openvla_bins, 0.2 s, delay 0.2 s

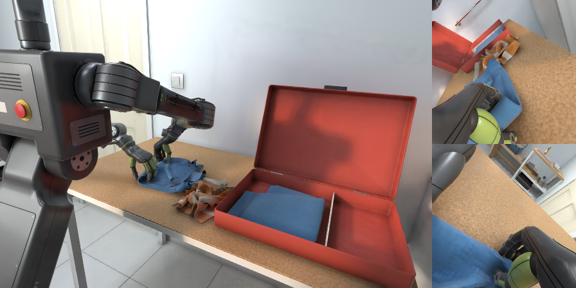R -250 85 1205, 6 96 29, -92 -6 38, 26, tips 15 27 123, 21 66 125, 4 69 125, -13 67 121, -28 69 110. L -300 138 1039, 8 95 29, -93 -3 36, 45, tips 15 -17 125, 21 -76 126, 4 -79 125, -13 -76 122, -27 -77 109. Base. Camera 501, 4 -94 -33

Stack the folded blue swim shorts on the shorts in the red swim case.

130 128 128 126 128 125 0 129 135 125 128 123 126 129 125 126 128 127 128 128 127 128 127 128 129 128 128 128 77 128 125 128 128 131 128 128 133 128 128 131 128 128 131 128 128 128 128
